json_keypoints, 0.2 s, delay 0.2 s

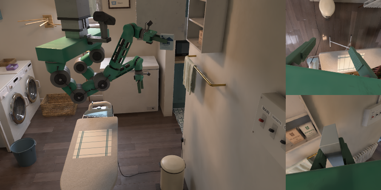R 606 25 1710, 98 0 -21, 0 -100 0, 33. L 315 355 1199, 13 -10 -99, 14 -98 11, 104. Base. Camera 895 -1331 2047, -28 85 -45, 95 31 -2
{"right": {"points": [489.1, 25.0, 1735.5, 606.4, 51.7, 1710.2, 606.4, -1.5, 1710.2]}, "left": {"points": [299.2, 366.4, 1317.9, 323.3, 293.9, 1206.5, 306.4, 416.0, 1192.5]}, "base": [0.0, 0.0, 0.000]}

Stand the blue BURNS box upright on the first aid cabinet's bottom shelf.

{"right": {"points": [488.8, 24.6, 1735.4, 606.1, 47.9, 1710.3, 606.3, 2.1, 1710.3]}, "left": {"points": [299.5, 366.0, 1317.8, 323.3, 293.8, 1206.2, 306.4, 415.8, 1192.5]}, "base": [14.8, 17.5, 0.204]}
